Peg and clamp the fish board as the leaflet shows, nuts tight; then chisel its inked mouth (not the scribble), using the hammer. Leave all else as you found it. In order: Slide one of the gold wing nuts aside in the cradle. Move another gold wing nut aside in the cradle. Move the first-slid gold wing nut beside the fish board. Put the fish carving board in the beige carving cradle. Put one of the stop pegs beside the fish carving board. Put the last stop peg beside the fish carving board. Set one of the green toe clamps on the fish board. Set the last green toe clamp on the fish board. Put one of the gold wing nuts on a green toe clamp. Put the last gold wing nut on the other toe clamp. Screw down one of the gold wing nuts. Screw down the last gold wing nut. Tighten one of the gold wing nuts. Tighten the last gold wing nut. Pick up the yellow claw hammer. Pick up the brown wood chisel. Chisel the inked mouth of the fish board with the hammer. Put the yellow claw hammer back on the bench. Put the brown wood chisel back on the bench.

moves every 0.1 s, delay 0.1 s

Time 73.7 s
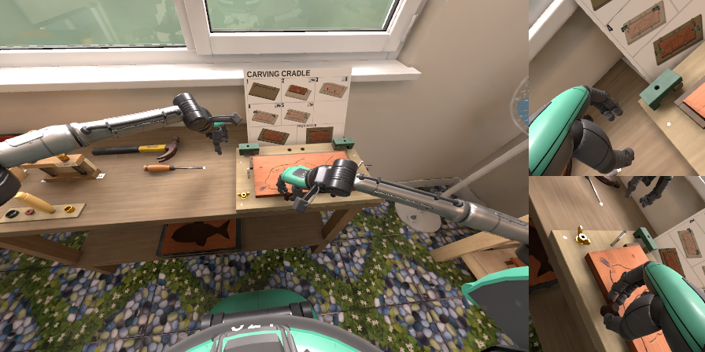C552 R521622323498600505434495575019t515530625i524564626m507564626r490541564l478540558e614565265 L463609365500600500494500400050t515486624i524421625m506421625r490460566l479460559e405544278 E494544

R501492500t500495500i500505500m500505500r500499501 L501500501t500499500i500501500m500501500
R502478501t500490500i500510500m500510500 L504501503500499500500
R510473510500503500500t500486500i500513500m500513500l500499501e506484503 L508501504500498500500
R524481525499507500500m500510500 L510501505500498500500
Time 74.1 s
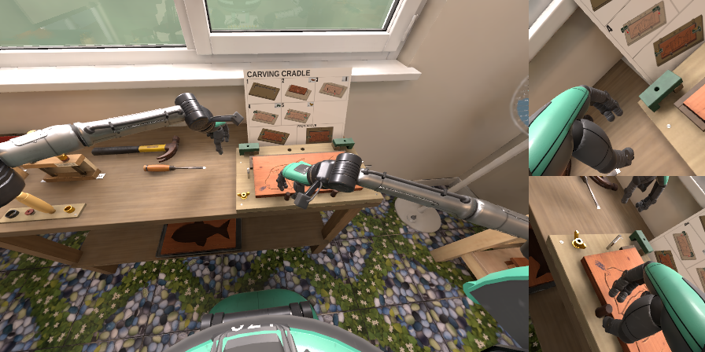C552 R522616324498600505434495575033t515523625i524571626m507571626r490540566l479540559e614563265 L464609366500600500495500400048t515485624i524421625m506421625r490460566l479460559e406544279 E494544

R535491537499509500500 L511502507500498500500
R539497541499510500500 L512503508500497500500
R540499541499511500500 L513503508500497500500
R540500540499511500500 L514503508500497500500
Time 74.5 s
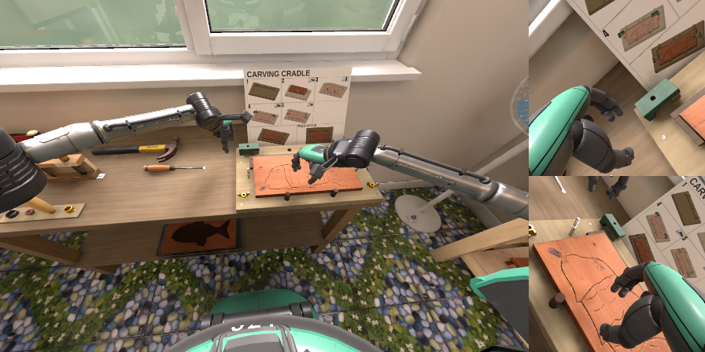C552 R534613337499600504443496582048t515515625i524578626m507578626r490540566l479539560e617558265 L468610369500600500498500400048t515485624i524421625m506422625r490460566l479460559e411545282 E494544

R540500541500511500500 L515504509500496500500
R539499541500511500500 L515504509501496500500
R539500541499511500500 L515503509501496500500
R539500540499511500500 L515503509500497500500
